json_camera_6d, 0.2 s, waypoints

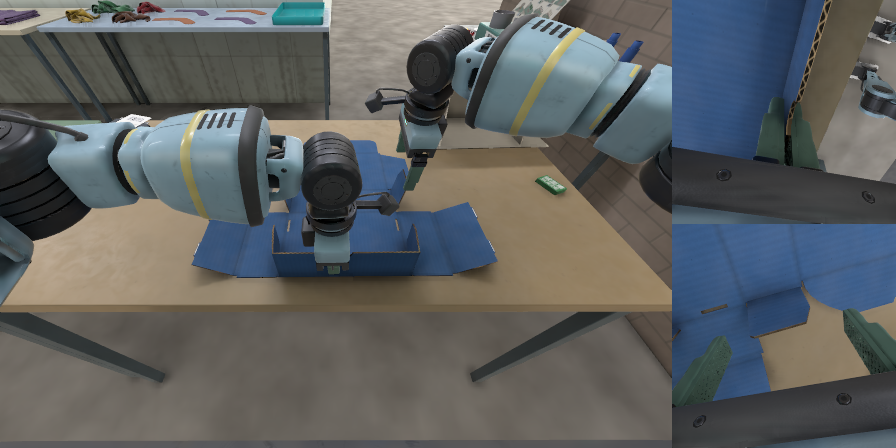R 148 -125 544, 0 52 85, -1 -85 52, 100. L -4 74 462, 1 66 75, 1 75 -66, 3. Base. Head 0 49. Camera 1257, 0 -66 -75
{"right": {"position": [0.148, -0.125, 0.544], "rotation": [-1.000, 0.005, -0.007, -0.008, -0.852, 0.524], "gripper": 0.100}, "left": {"position": [-0.004, 0.074, 0.462], "rotation": [1.000, -0.016, -0.005, 0.009, 0.752, -0.659], "gripper": 0.003}, "base": [0.000, 0.000, 0.000], "head": [-0.002, 0.851]}

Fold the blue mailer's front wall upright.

{"right": {"position": [0.147, -0.125, 0.546], "rotation": [-1.000, 0.005, -0.007, -0.008, -0.851, 0.525], "gripper": 0.100}, "left": {"position": [-0.005, 0.080, 0.469], "rotation": [1.000, -0.009, 0.001, 0.007, 0.747, -0.664], "gripper": 0.000}, "base": [0.000, 0.000, 0.000], "head": [-0.001, 0.850]}
